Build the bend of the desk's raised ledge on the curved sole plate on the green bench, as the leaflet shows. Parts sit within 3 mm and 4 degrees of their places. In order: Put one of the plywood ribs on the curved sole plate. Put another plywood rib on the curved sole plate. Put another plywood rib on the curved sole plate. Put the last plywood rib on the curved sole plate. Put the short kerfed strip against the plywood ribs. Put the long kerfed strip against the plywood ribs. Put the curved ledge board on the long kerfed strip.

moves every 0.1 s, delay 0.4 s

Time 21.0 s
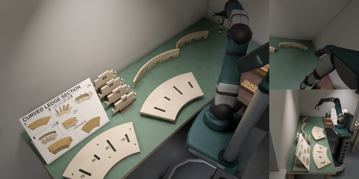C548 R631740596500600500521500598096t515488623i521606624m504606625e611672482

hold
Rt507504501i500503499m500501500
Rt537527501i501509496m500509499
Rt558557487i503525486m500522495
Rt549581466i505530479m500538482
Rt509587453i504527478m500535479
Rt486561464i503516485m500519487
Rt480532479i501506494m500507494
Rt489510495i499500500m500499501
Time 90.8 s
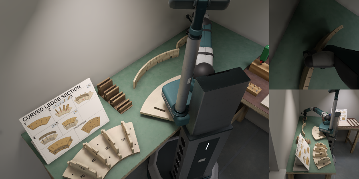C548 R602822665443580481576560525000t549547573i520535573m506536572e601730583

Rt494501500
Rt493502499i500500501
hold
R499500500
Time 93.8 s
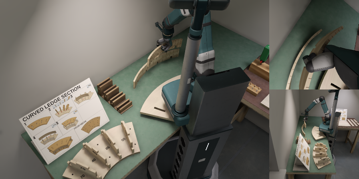C548 R538788587446580473571560537000t545544579i519535575m506536572e575667528

R476499446500496500500
R476499446500495500500
R476499446500495500500
R476499446500495499500
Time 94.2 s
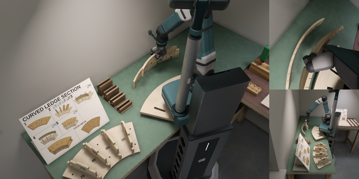C548 R528788565448580470569560540000t545544579i519535575m506536572e575664517

R477499446500495500500
R477498446500495500500
R477498445500495500500
R477498445500495499500
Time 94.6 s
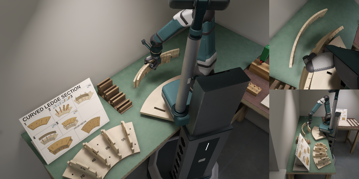C548 R519788545449580467566560544000t545544579i519535575m506536572e576663510

R477498445500495500500
R477497445500495500500
R477496445500495500500
R477496445500495500500
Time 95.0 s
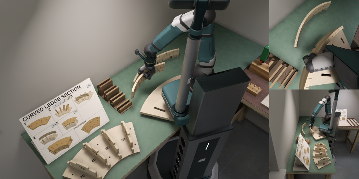C548 R510788523452580464563560548000t545544579i519535575m506536572e575663505

R477496445500494500500
R477495445500494500500
R477494446500495500500
R478493449500495501500
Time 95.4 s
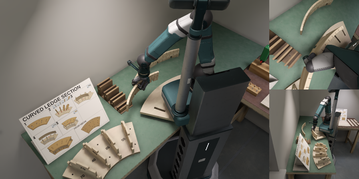C548 R500787497455580460560560553000t545544579i519535575m506536572e570664500

R481494457500495501500
R485494467500496500500
R489496477500497500500
R493498486
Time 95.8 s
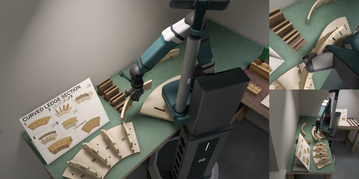C548 R491785475458580457556560557000t545544579i519535575m506536572e563666493

R497499494
R499499498
hold
hold
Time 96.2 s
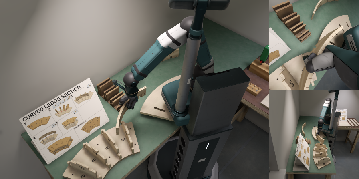C548 R486783463460580455553560560000t545544579i519535575m506536572e559668490

hold
B497500494
B493500483
B487500468
R501499501 B483501455
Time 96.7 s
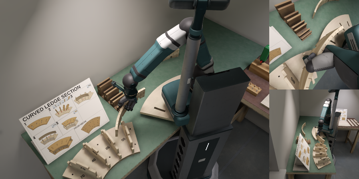C548 R485783462460580455553560560000t545544579i519535575m506536572e559668489

B478501444
B474502435
R500500500 B471502428
B469502422
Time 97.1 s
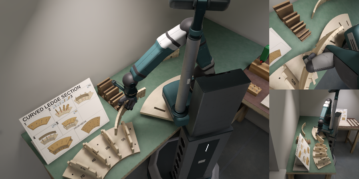C548 R485783465458580457556560557000t545544579i519535575m506536572e560668487

B467502420
B467503418
B467503418
B469502423
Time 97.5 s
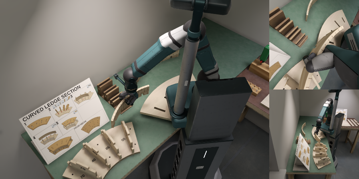C548 R485783475450580466566560545000t545544579i519535575m506536572e564668483

B471502431
B475502437
B478502445
B483501457
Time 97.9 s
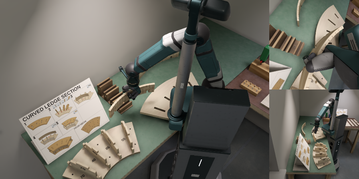C548 R488783486444580477574560531000t545544579i519535575m506536572e566668479

B488501471
B493501484
R500499500 B494501497
B488500513
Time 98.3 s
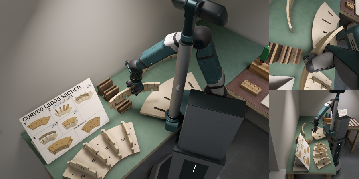C548 R492783496441580488578560515000t545544579i519535575m506536572e567668472

B475500531
R499500496 B460499548
B447498562
B439496572
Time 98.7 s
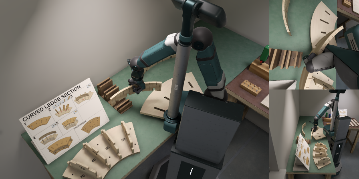C548 R493783497441580491579560512000t545544579i519535575m506536572e566668470

R500499498 B436496576
B437496575
B441496570
B449497561
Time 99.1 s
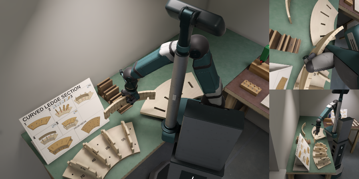C548 R483783472442580484577560521000t545544579i519535575m506536572e559668454

B461498547
R501499503 B475498529
B490499513
R501500504
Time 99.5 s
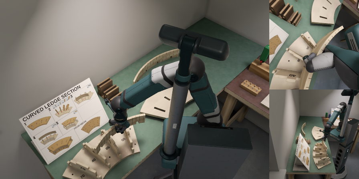C548 R472783419447580472570560538000t545544579i519535575m506536572e550668417

hold
hold
hold
R500499500
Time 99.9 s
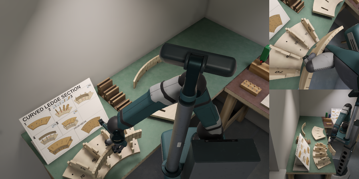C548 R471783402449580468567560543000t545544579i519535575m506536572e549668408

R500499501
hold
hold
R501505500
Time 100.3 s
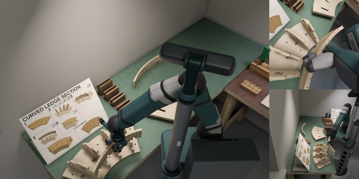C548 R471783403449580468567560543000t545544579i519535575m506536572e549668409

R501513500500501501500
R501525500500502501500
R501534499500502502500
R501536499
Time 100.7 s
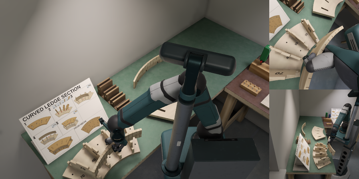C548 R471783403449580468567560543000t545544579i519535575m506536572e549668409

R501531500500501501500
R501521500500501501500
R501513500
R501506500
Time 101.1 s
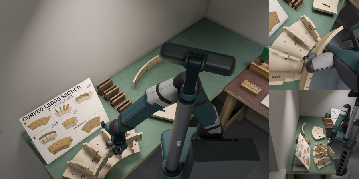C548 R471794403447579469567562541000t545544579i519535575m506536572e541672408

hold
hold
hold
R500500500
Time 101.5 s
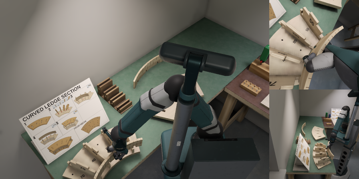C548 R471802403446578469567562541000t545544579i519535575m506536572e537674408

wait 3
R500500501
R499501503
R497502504
R497502504
R497503504
R497503505
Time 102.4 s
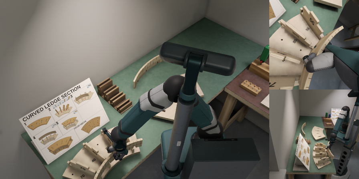C548 R471803403446578469567562541000t545544579i519535575m506536572e537675408

R497502505
R497502504
R498503503
R498505502
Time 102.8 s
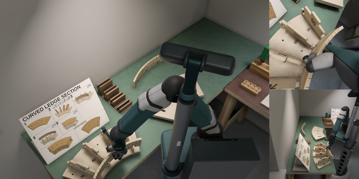C548 R470804405446578469567562541000t545544579i519535575m506536572e535676409

R499505502
R499505501
R500505501
R500506500
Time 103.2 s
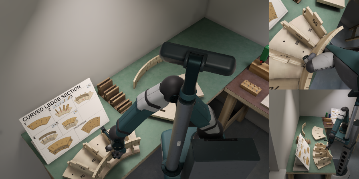C548 R468805406446578469567562541000t545544579i519535575m506536572e533677409

R500506500
R500505500
R500505500
R501505501
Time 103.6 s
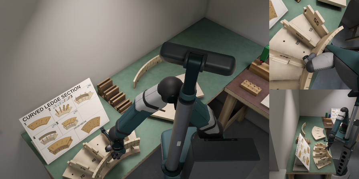C548 R468808407446578469567562541000t545544579i519535575m506536572e531678410

R501506500
R501506500
R500506500
R500505500
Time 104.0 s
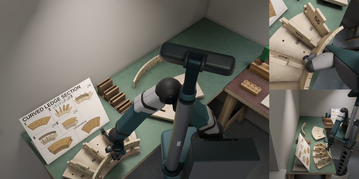C548 R468810407446578469567562541000t545544579i519535575m506536572e530679410

R500505500
R501506500
R501506500
R501506500
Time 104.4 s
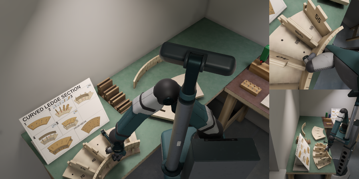C548 R468813407446578469567562541000t545544579i519535575m506536572e528681409

R500505500
R501505500
hold
R501502499
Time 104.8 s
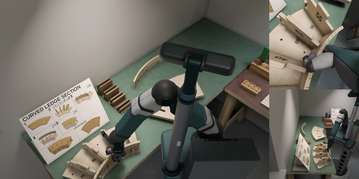C548 R468815407446578469567562541000t545544579i519535575m506536572e526682409

hold
hold
Rt501503495
Rt503504494
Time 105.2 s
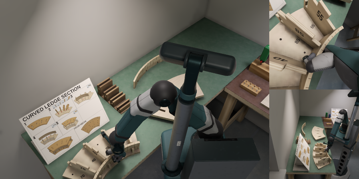C548 R468817407446578469567562541000t545544579i519535575m506536572e525683409

Rt503504494
Rt503503495
Rt504502496
Rt504501496
R500500500t503502495
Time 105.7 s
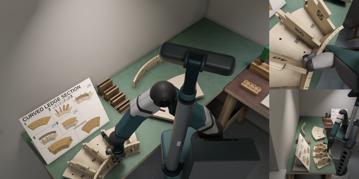C548 R468817407446578469567562541000t548546575i519535574m506536572e525683409

Rt503502495
Rt501502498
hold
Rt499500501
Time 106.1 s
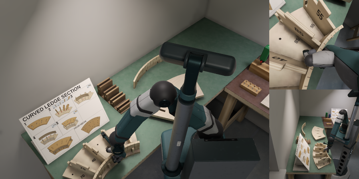C548 R468817407446578469567562541000t553548570i519535574m506536572e525683409

hold
R500499500
R500494500
R501487500
R502476502
R505468507500498500500
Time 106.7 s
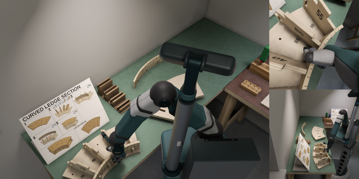C548 R468817407446578469567562541000t554550567i519535574m506536572e525683409

R515467523500493500500
R526472539501486500500
R534478550501480499500
R537483554501476499500
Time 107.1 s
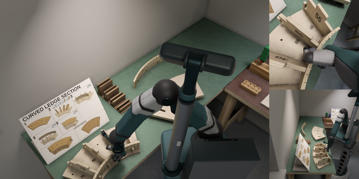C548 R468810407446578469567562541000t554550567i519535574m506536572e532678410

R538488555501472499500
R539491556501470499500
R539493556501468499500
R538495556501467499500
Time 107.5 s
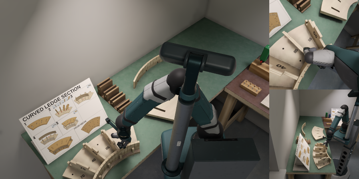C548 R480800423454579459557561555000t554550567i519535574m506536572e545670418

R537497556501466499500
R537499556501466499500
R537500556501465499500
R537501556500464499500
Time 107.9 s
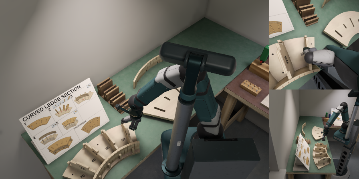C548 R496796444476580445529560574000t554550567i519535574m506536572e554668426

R536502556500464499500
R535503556500464499500
R535503555501464500500
R535503555501464500500
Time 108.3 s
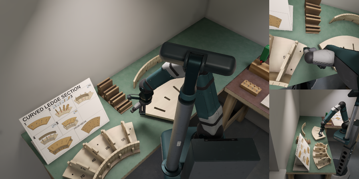C548 R512795467504581441492559580000t554550567i519535574m506536572e558669436

R534503555500464500500
R534504555500464499500
R534504555500464500500
R535504554500465500500
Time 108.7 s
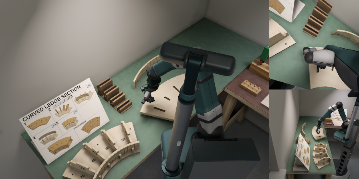C548 R528796489533581451455559567000t554550567i519535574m506536572e560673448

R536504553500465500500
R536503553500466500500
R537502552500467500500
R538502550500469500500
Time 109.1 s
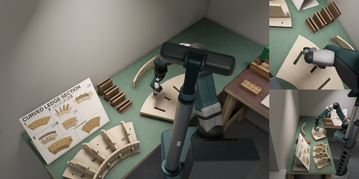C548 R541797510552580470431560541000t554550567i519535574m506536572e562678457

R537501545501472500500
R533500540501477500500
R527499531500483500500
R522499523500488500500
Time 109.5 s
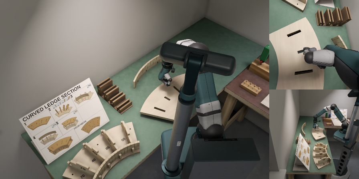C548 R558799535560580499420560500000t554550567i519535574m506536572e568688471

R516499516500492500500
R510499510501495500500
hold
R501500501
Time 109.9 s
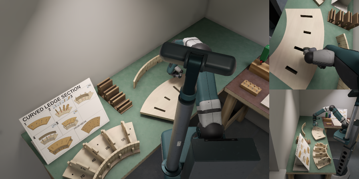C548 R571799551558580517423560477000t554550567i519535574m506536572e573694478

hold
hold
B504500502
B514500510
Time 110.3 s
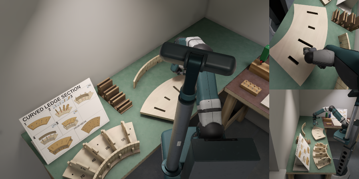C548 R575799555557580521425560473000t554550567i519535574m506536572e574695479

B530501523
R499501503 B544502540
B555503551
B561504554
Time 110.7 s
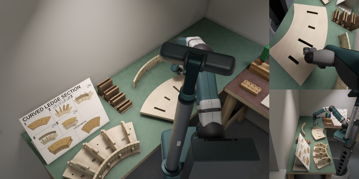C548 R576798556557580521425560474000t554550567i519535574m506536572e575695481

R500500499 B562505554
B558505550
B549504540
B536504529
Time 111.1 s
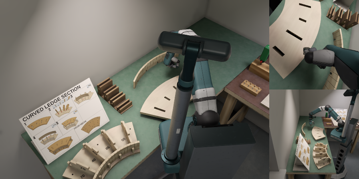C548 R559798576554580526428560466000t554550567i519535574m506536572e565695500

B520503517
R502499499
hold
hold
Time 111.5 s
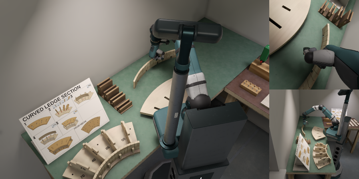C548 R537799593551580532432560458000t554550567i519535574m506536572e553695518

R500500500
hold
hold
R499503504 B500500500
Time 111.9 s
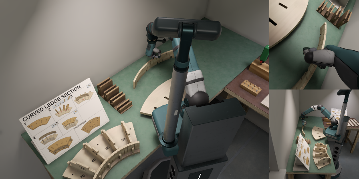C548 R536798593551580533433560457000t554550567i519535574m506536572e551695519

R496508510
R492516518
R490522524
R490523525
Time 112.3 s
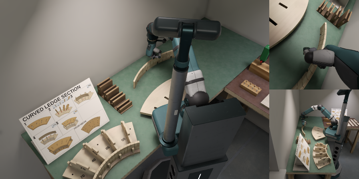C548 R536798594551580533432560457000t554550567i519535574m506536572e552695519

R491519522500500500500
R494513514
R497509507
R499505503
